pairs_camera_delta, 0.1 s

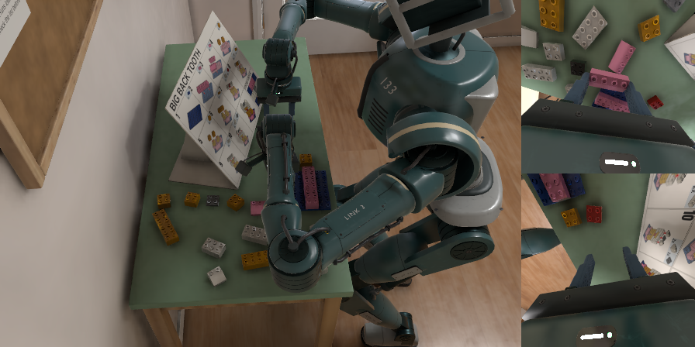R 50 -148 1274, 4 66 75, -100 4 2, 51. L 40 46 1132, 2 66 75, -25 -73 64, 62. Base. Camera 1694, -3 -65 -76

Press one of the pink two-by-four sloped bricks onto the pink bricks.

R: position x=+0 y=+0 z=+0 rotation rx=+0.2 ry=+0.0 rz=+0.1 | L: position x=+55 y=-23 z=+23 rotation rx=+0.3 ry=+4.9 rz=+5.0 grip=-11 | base forward=+0 left=+0 turn_left=+0.0
